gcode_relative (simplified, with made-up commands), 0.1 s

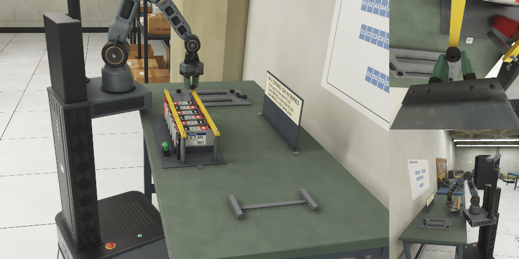R 345 -165 142, 0 -1 -100, -100 5 0, 28. Base. Camera -577 -1650 739, 49 76 -42, 85 -52 4

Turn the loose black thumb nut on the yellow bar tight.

G91 G1 X-3.0 Y-8.0 Z0.2
